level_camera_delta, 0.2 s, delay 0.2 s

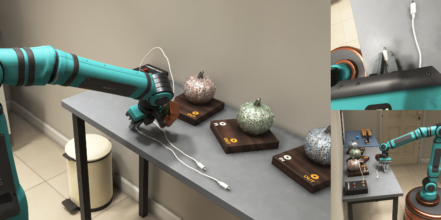R -84 759 1266, -36 84 40, 74 0 67, 12. Camera 1624, 2 48 88, 100 -3 0

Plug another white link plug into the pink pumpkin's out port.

R502475500493492493488
